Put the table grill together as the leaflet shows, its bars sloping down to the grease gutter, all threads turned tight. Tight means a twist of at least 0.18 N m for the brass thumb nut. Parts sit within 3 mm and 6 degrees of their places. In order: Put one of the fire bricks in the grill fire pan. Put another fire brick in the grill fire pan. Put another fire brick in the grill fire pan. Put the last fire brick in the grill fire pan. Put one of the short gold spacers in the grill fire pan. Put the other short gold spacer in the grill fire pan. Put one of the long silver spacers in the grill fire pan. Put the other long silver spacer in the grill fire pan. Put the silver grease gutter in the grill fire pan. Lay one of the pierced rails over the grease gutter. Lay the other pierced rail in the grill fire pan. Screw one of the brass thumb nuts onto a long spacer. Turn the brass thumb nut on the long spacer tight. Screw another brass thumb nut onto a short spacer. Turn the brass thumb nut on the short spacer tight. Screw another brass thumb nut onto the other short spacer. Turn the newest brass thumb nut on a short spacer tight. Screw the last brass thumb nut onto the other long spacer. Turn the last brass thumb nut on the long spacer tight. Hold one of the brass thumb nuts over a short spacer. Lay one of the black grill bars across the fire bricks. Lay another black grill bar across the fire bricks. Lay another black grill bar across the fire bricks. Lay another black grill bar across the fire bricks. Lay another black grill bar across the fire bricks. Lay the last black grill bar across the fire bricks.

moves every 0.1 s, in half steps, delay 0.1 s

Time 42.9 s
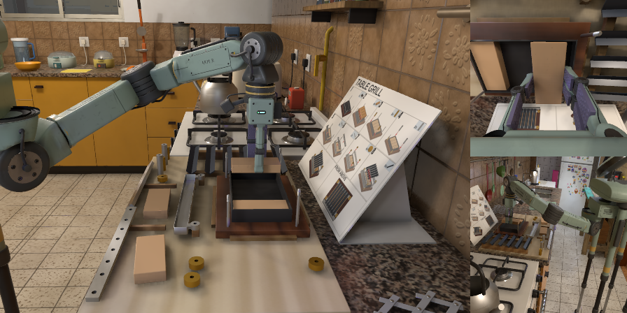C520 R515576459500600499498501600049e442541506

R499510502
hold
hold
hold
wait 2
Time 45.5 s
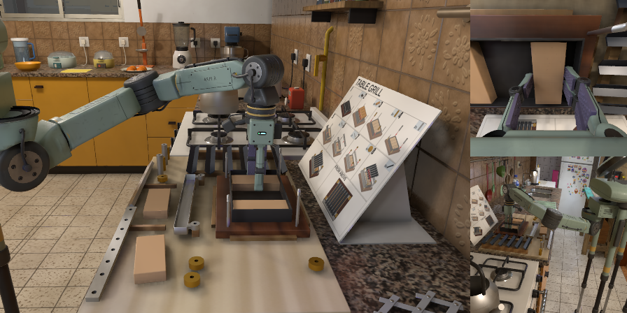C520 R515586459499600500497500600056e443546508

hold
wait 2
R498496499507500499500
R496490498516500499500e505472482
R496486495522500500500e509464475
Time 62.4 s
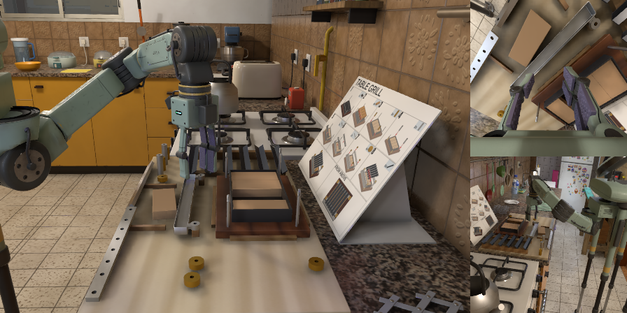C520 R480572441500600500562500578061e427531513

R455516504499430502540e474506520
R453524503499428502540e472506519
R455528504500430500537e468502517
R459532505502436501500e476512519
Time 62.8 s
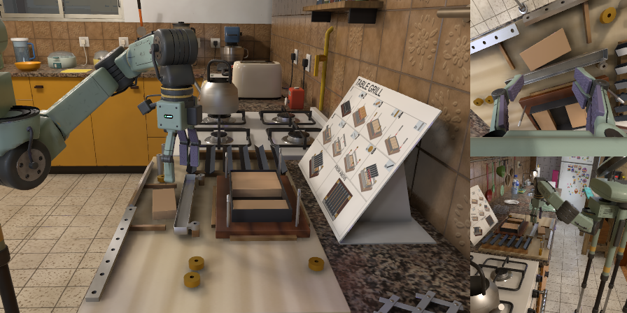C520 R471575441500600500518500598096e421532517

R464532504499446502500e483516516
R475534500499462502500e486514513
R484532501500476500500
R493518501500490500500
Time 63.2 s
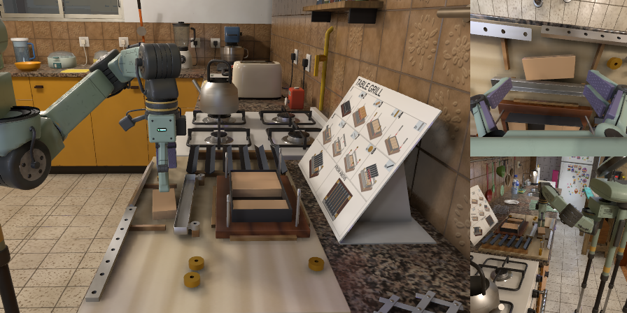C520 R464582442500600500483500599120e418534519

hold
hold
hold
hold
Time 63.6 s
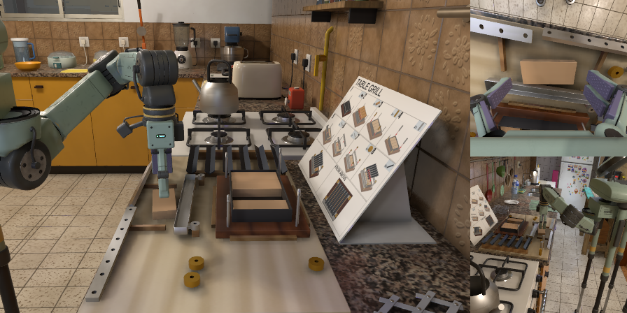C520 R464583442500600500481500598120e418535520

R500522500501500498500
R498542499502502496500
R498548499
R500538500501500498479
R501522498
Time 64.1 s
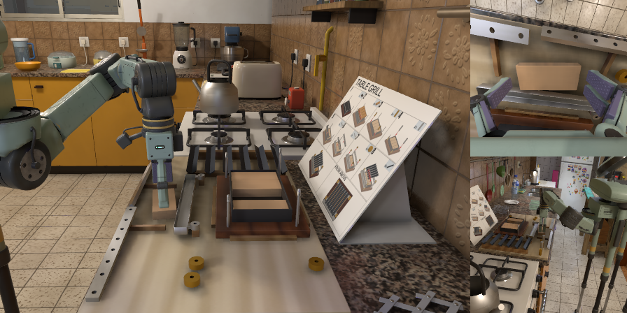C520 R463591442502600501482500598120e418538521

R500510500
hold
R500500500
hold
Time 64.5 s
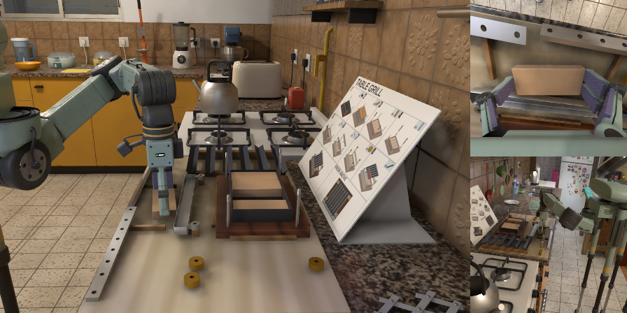C520 R463593442502600501481499598110e419538521

hold
hold
hold
hold
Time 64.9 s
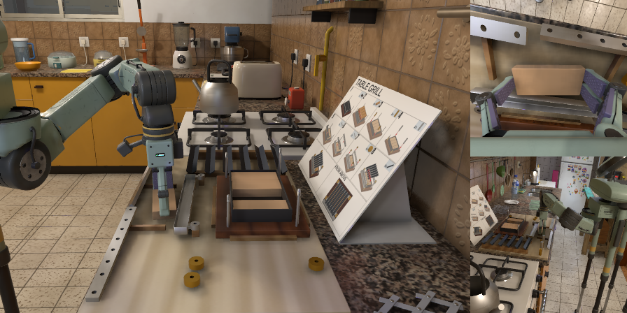C520 R463593442502600501481499598110e419538521

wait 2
R500496500
R500480500
R503460499500498500500
R517442498500488500500e517492489
R536434496500472500500e527488483
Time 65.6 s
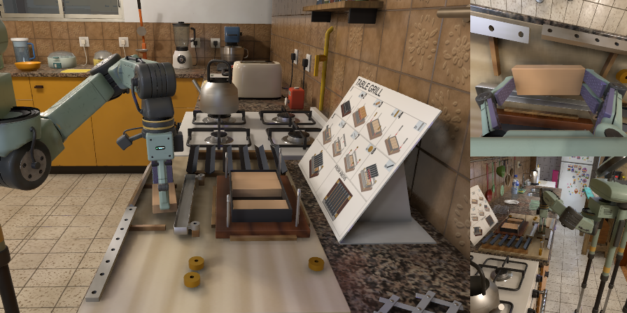C520 R465586442502600501478500598110e419536520

R561448496499454502500e533476472
R577464495499440502500e546486468
R584480495500432500500e550490465
R590486493500430500500e553498464
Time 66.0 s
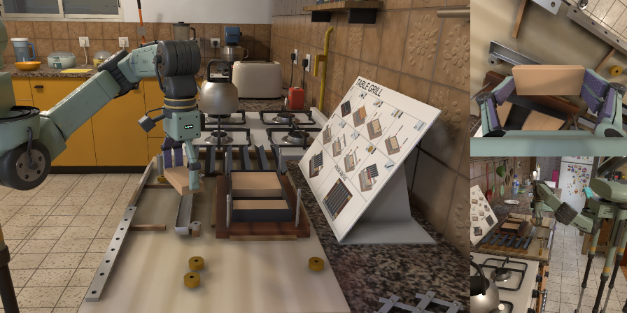C520 R479578441500600501442500582110e428534513

R587490494501430498500e552500462
R590492493500430500500
R590494493501428498500
R590494493499430497500e549504458
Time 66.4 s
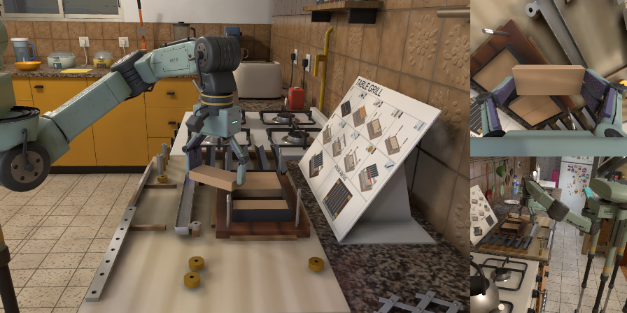C520 R497576440499600501410498544110e438532505

R585500493499434497500e549514463
R577508495498440499500
R556516496501454498500
R536520496502470496500
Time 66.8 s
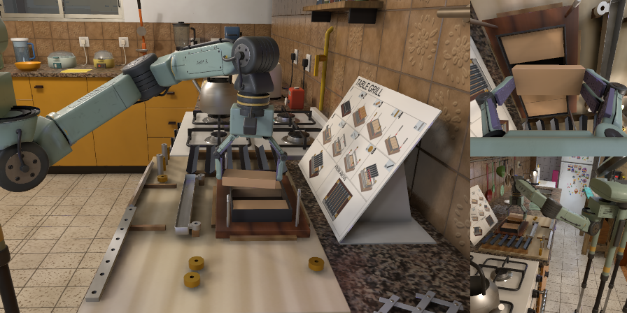C520 R512577438499600500400499504110e447534497

R518514500501486498500
R507506499
hold
hold
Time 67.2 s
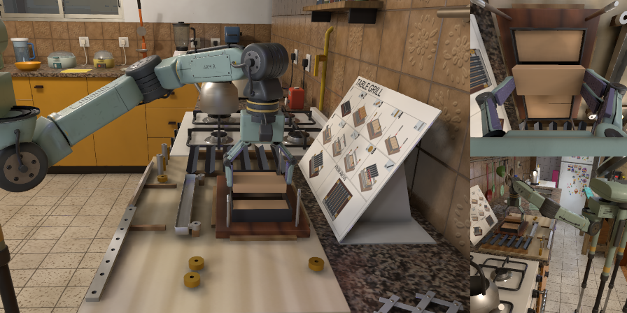C520 R515579438499600500400499498110e448535496

hold
hold
R499498502
hold
R499498502
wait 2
R500502500
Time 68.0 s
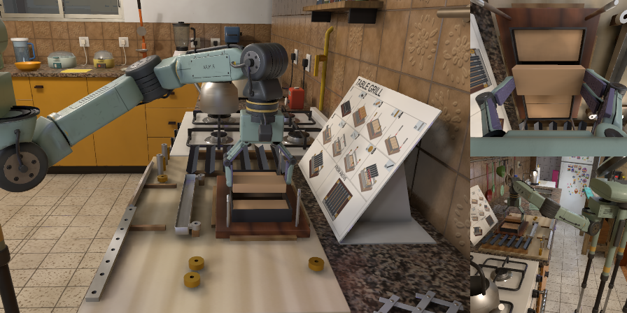C520 R515579438499600500400499498110e448535497

R500506500
R499510502
R499510502
R500510500
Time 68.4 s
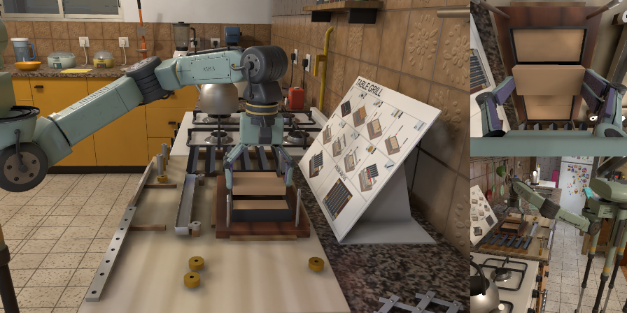C520 R514581439500600500400500498110e448536497

R500510500
R500510500
R500510500
R500510500
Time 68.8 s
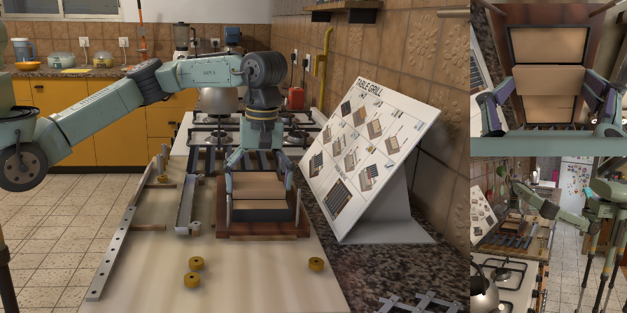C520 R515583439499600500400500498110e448537498

R500510500
R500510500
R500512500
R500500500500500500500
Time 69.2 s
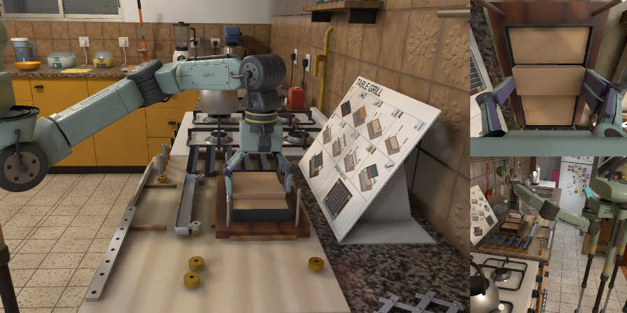C520 R515584439500600500400500498110e448538498

hold
hold
hold
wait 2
R500500500500500500510
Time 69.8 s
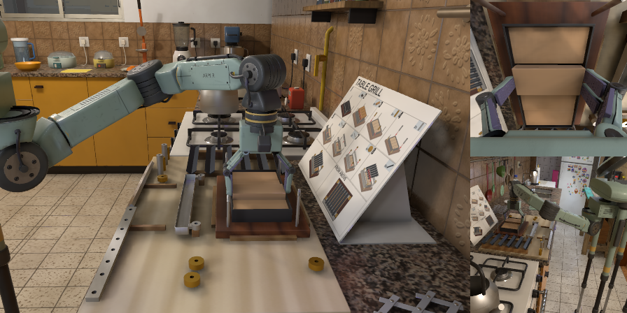C520 R515584439500600500400500498110e448538498

R500500500500500500507
hold
R500500500
hold
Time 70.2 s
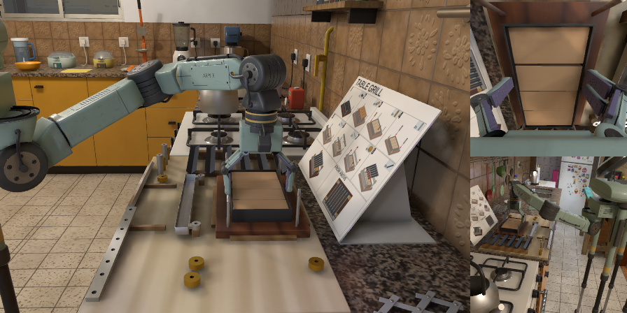C520 R515584439500600500400500498117e448538498

hold
R500500500500500500460
R500484500500500500460
R498462504500498500460
R484438521500498500460
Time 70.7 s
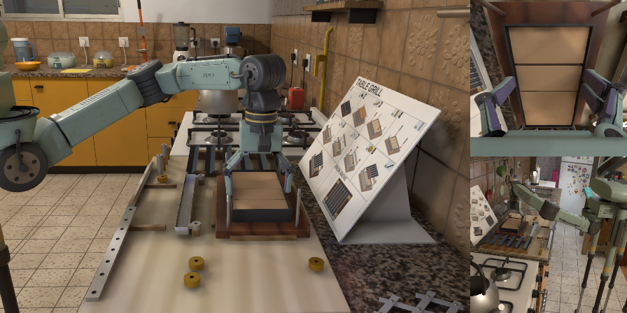C520 R515582439500600500400500498103e448537498

R464428547499496502460
R443438574500496500460e434470549
R429458592500494500460e416480564
R422480601500494500460e406494570
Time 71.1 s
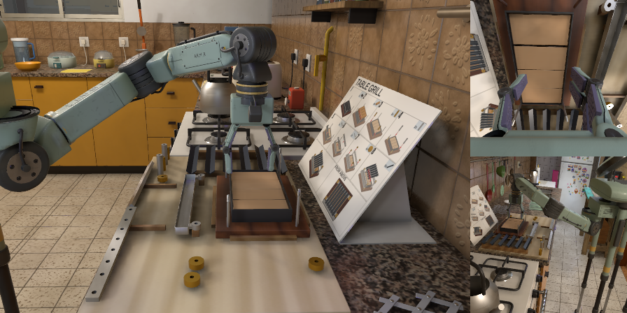C520 R506570449501600500400501495067e436531507

R420494605499494502500e402508570
R420502605501494503500e400514565
R417502606501494503500e399518558
R417502606501494503500e396522551
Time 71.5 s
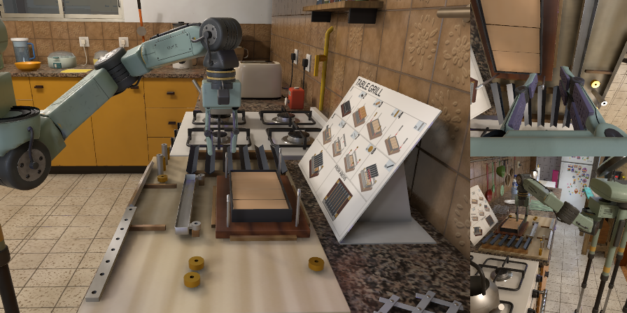C520 R490568471501600500400501490032e415534521

R420504605499494502500e396524543
R420504605499492502500
R416504607501492503500e388516524
R418506604501494503500e384498509
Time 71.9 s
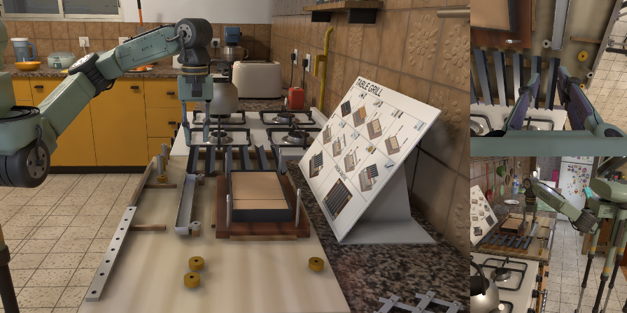C520 R474569492501600500401501485032e393539528

R418510604501494503500e389506505
R426522597500494500500e400514501
R433536589500494500500e406510494
R452544561e429508492
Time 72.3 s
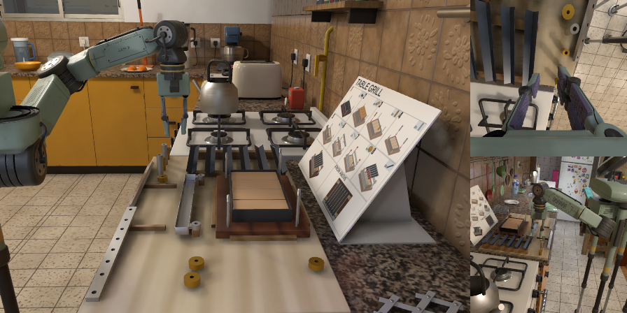C520 R458572513501600500402501481032e371540528

R473544533
R491530513
hold
hold
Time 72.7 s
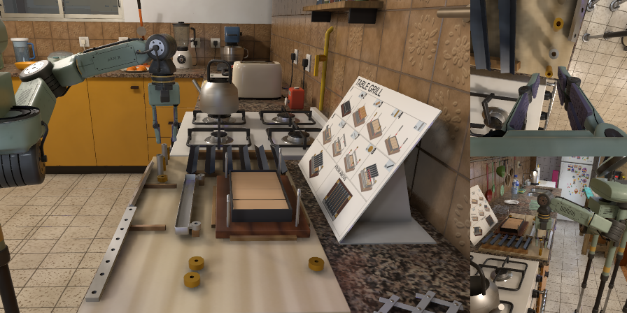C520 R453579519500600500402500480032e366543528

R500500500
R500502500
R500512500
R500526500
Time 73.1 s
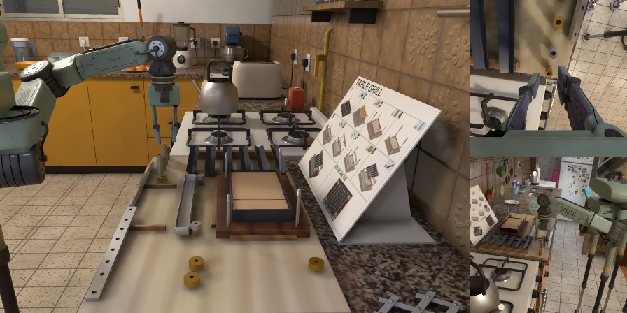C520 R453579519500600500402500480032e366543528

R500536500
R501536498500498500500
R501534498
R500532500500500500476
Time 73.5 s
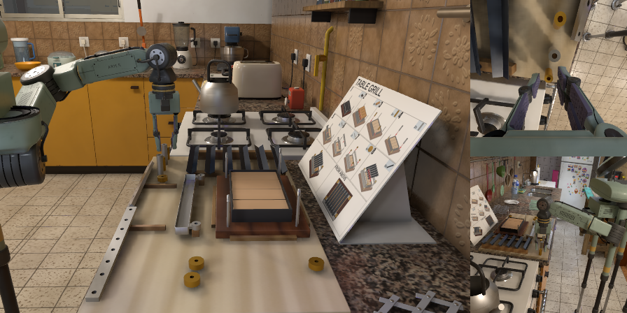C520 R453586519500600500402500480032e366547529

R500522500
hold
hold
hold
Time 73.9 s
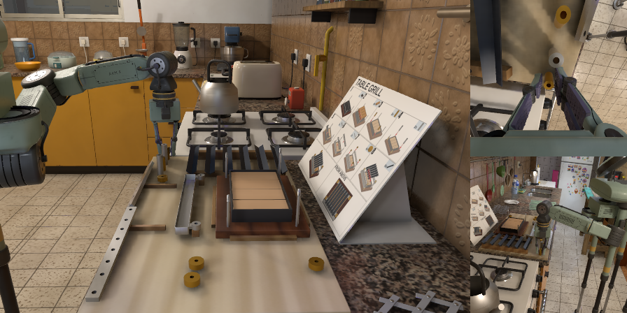C520 R453590519500600500402500480015e365549530

hold
hold
hold
hold
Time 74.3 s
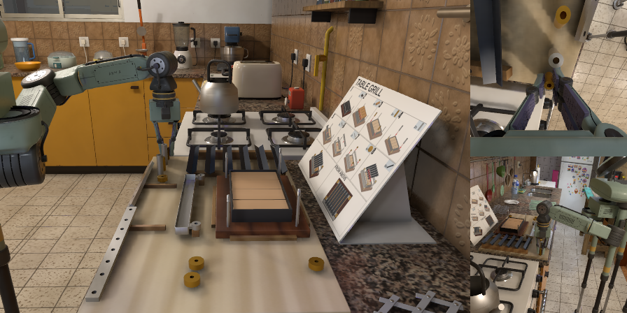C520 R453590519500600500402500480014e365549530

hold
hold
hold
R499498502
R499486502
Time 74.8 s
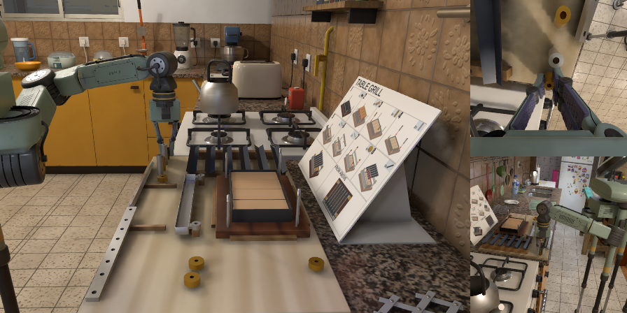C520 R453590519500600500402500480013e365549530

R500470500e503480495
R502452496e506468492
R506438492
R524424476
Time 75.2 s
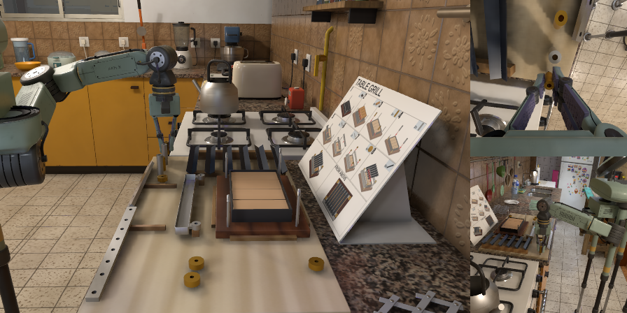C520 R453583519500600500402500480013e366543529

R546416456
R566424435e582440487
R578442421e597456488
R586464414e611480491
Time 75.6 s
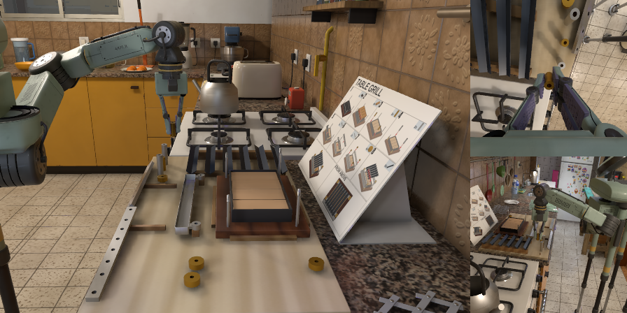C520 R463567509500600500402500480013e382533526

R590476410500500500500e616486486
R593484409e611478475
R591488408e605472465
R588496411e599478462
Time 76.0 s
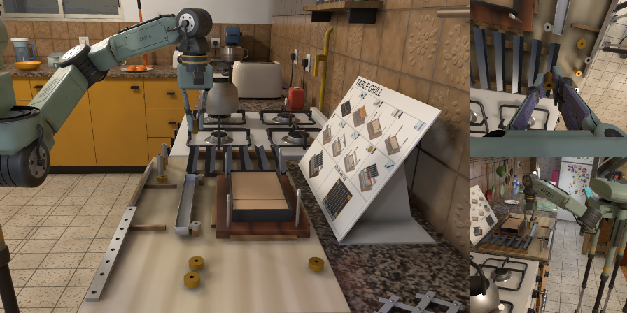C520 R481562490499600500402499480013e405529521

R581506419e589486461
R561518440
R538526461
R517520484
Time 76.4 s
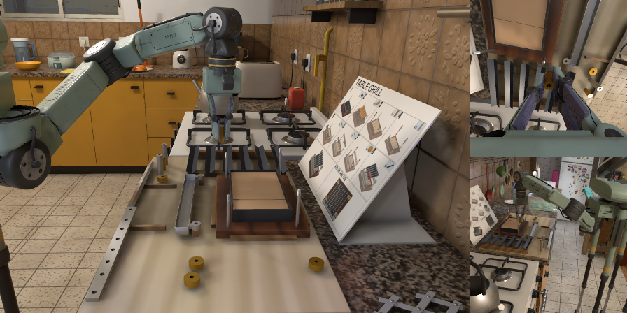C520 R496564475499600500402499480013e420528515

R505510496
hold
hold
hold
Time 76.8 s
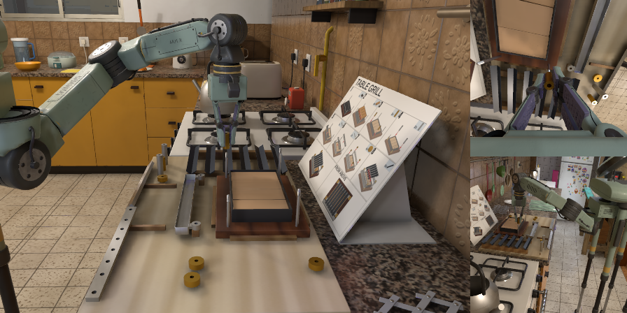C520 R497566474500600500402500480013e420528515

R500502500
R500506500
R503510499499500502500
R503512499
R500512500
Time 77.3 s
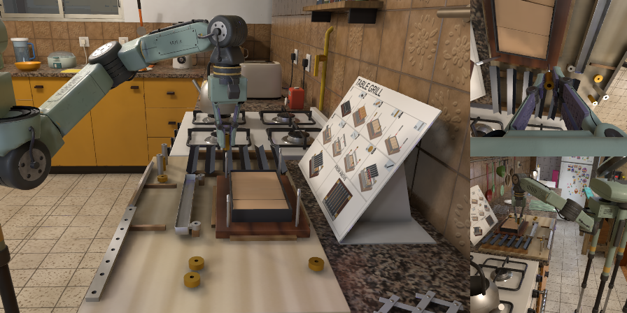C520 R497567474499600500402499480013e421529515

R500512500
R499510502
R500510500
R500506500
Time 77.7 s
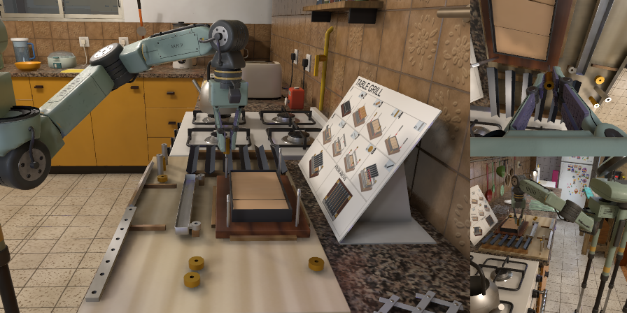C520 R497570474499600500402499480013e421530516

hold
R500500500
hold
R500502500
R500516500
R500536500
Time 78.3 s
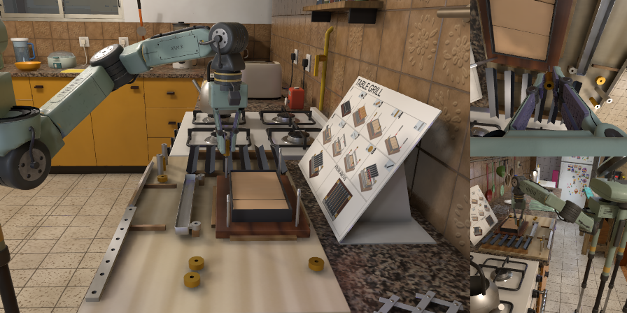C520 R497571474499600500402499480013e421531516

R500554500e499518511
R498562499e498520512
R500552500
R500536500500500500517
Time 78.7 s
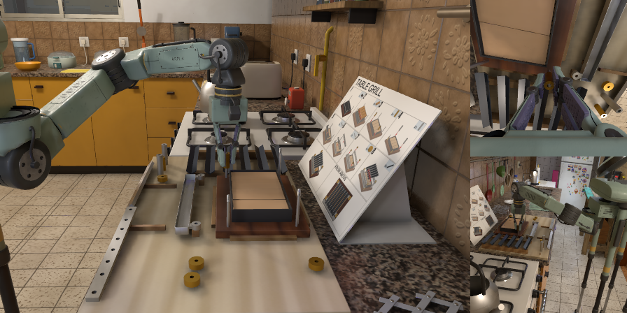C520 R497582474499600500402499480013e420535519

R500520500
R500508500
hold
hold
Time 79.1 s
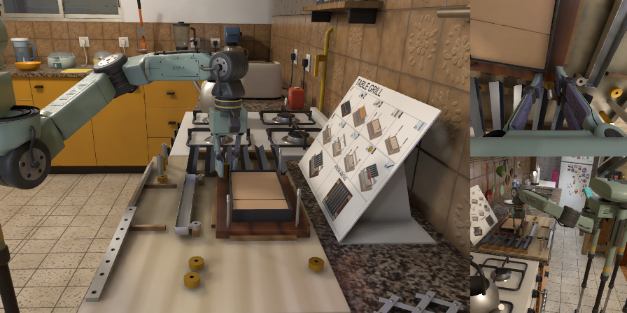C520 R497585474499600500402499480029e421536519

hold
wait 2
R500498500
R500482500
R500462500
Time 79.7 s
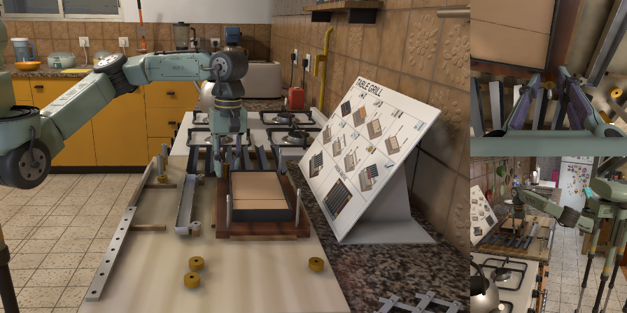C520 R497584474499600500402499480030e421536519

R500442500
R497430501
R476432512500502500500e473470495
R447446528500506500500e444478511
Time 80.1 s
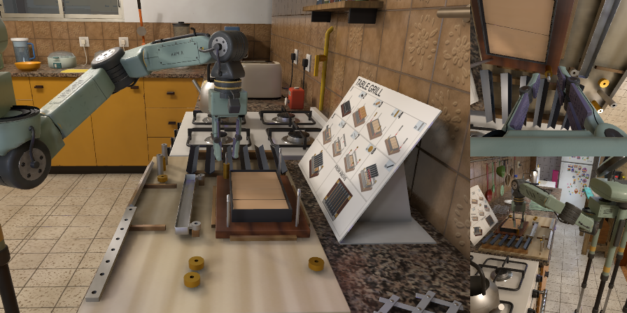C520 R496571475499600500402499480030e419531517

R415472546500510500500e415498532
R397494554500512500500e396516543
R387514560500512500500e384530545
R384522561500512500500e380540539
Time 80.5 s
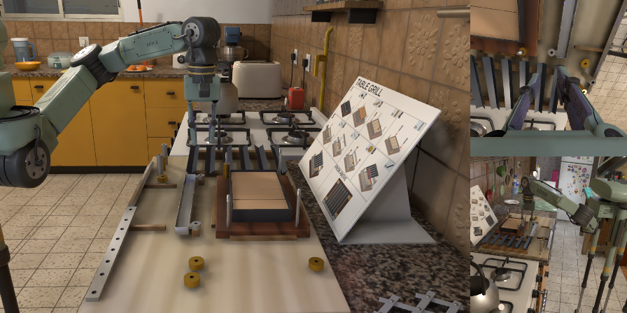C520 R476569485500600500401500488030e399533525

R391528556499512502500e387546531
R398534552499512502500e391550522
R425536540499510502500e410528507
R452536527e432506496
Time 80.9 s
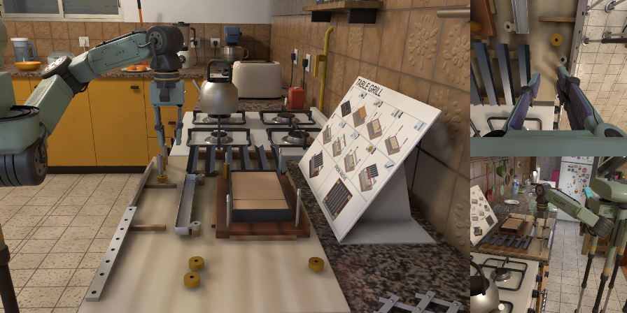C520 R456575496501600500400501496030e377541529

R477524513e463492492
Re487492495
R500502500500502500500
hold
